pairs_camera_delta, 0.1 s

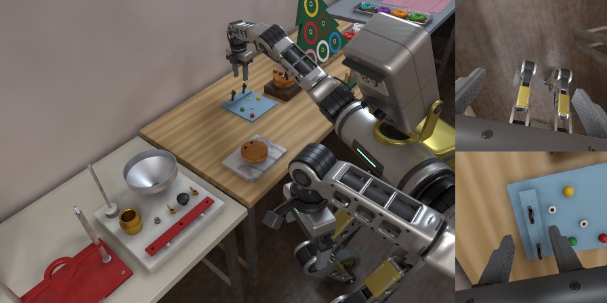R 57 -327 1526, 9 73 67, 72 42 -56, 44. L 157 177 716, 9 73 67, -35 -61 71, 110. Base. Camera 909, -9 -73 -67

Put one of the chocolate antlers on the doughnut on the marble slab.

R: position x=+2 y=+3 z=+4 rotation rx=+0.0 ry=+0.2 rz=+0.2 grip=-28 | base forward=+0 left=+0 turn_left=+0.0
